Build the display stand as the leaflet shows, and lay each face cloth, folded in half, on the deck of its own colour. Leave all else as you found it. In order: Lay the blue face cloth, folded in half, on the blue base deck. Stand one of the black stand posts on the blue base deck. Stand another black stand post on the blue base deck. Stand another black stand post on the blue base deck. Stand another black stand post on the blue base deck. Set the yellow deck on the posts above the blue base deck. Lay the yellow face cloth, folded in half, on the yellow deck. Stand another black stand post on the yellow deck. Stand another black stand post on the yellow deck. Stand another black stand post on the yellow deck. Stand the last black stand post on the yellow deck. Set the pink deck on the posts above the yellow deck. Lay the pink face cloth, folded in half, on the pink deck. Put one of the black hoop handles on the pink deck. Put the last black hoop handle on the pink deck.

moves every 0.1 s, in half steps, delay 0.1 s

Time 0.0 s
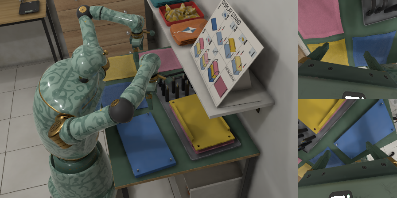C542 R484755527500600500483500401110e458705460 L465768639499600500483500402110e395703654

hold
R498498500 B498501505
B491502517
R498498502 L496498502 B483503533
B475505547
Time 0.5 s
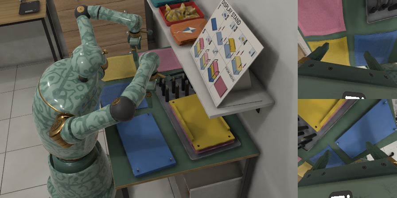C542 R482756532499600500487500401110e458705463 L459769643499600500486500401110e391703655

B469506558
L498500500 B466506565
B465506567
B467506564
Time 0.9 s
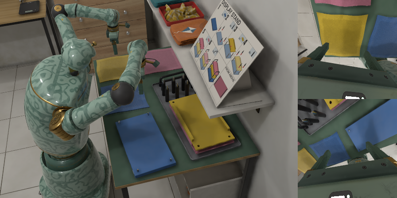C542 R467755559499600500505500400110e457705484 L424768663499600500505500400110e358703662

B471506557
B476505546
B483503532
B492502516
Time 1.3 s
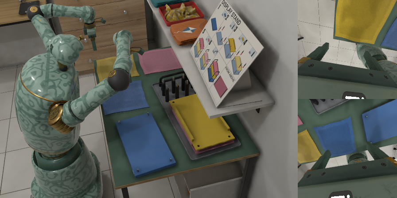C542 R451755579500600499521499402110e452705505 L391769675500600499521499402110e323703663

hold
hold
hold
hold
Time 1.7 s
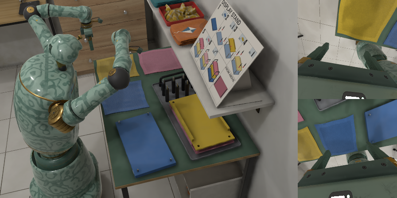C542 R450755580500600500523500403110e451705508 L389769676500600499522500402110e318703662

hold
hold
hold
hold
R498502498500504500500 L502502496500504500500
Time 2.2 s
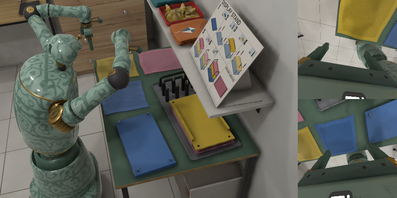C542 R449755580500600500523500403110e451705508 L388768676500600500522500403110e318703662

R498506498500508500496 L507504489500508498496
R498514496502514502500 L516508480500514498500
R497520494502522502495 L523512473498522498496
R497524492502528504500 L528516467498528498500
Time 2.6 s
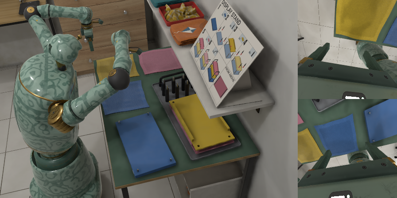C542 R449757580499600500516501401106e452706507 L390770674500600499516499401106e319704664

R495526492502530504496 L530518462498530496495
R495528492502530504500 L532518460497530494500
R495528492502532502496 L532518460498532496496
R495528492500532504500 L532518460498532496500e534534536
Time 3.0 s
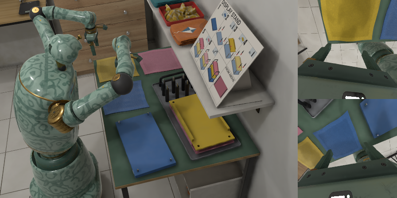C542 R448763579497600502494502400097e455710505 L397774666502600497494497400097e324708670

R495528492502532504496 L532520462500532496496
R495528494502532504500 L532520462498532496500
R497528492502532504495 L532518460498530496495
R497528492502532502500 L534518460498532496500
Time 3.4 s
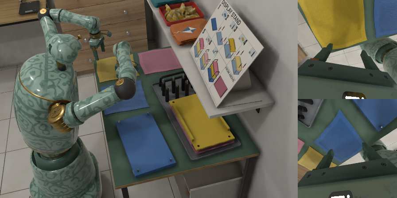C542 R447769577495600505469503405089e458715502 L404778657504600495469496405089e332715678

R495528492502532502496 L534518460498532496496
R495528492502530504500 L530518460498530496500
R497526492502528504496 L528518463498528496496
R497526492502530504500 L530518464498530496500
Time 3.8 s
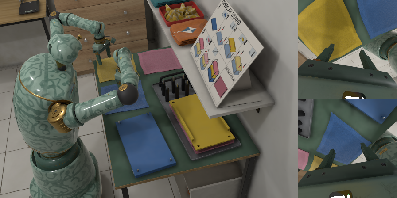C542 R447776576494600508447504415080e460721499 L411782648505600492447496415080e344726685

R495526492502530504495 L532518462498530496495
R495526492502532502500 L533518458497532494500
R495528492502532502496 L533518458497532494496
R497528494502532504500 L532518460498532496500
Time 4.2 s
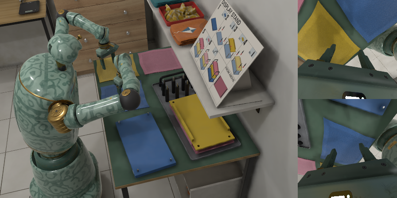C542 R446782574494599511428503431071e462726497 L418787640505599489428496430071e355721685

R497528492502532504496 L532518460498532496496
R497528492502530504500 L532516460497532494500
R497528494502530504495 L532516460497532494496
R495528492502532504500 L532518460498532496500
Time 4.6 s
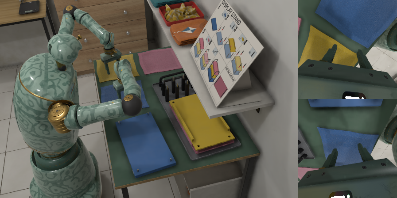C542 R446789573495599514413502450063e463731494 L425791631505599487413497450063e369714682

R495526492502530502500 L532518460498532496497
R497522494502526502500 L528514467498526496500
R498518496500522502497 L521512473498522496500e537506490
R498514496500516502500 L514508482500516496500e524508495
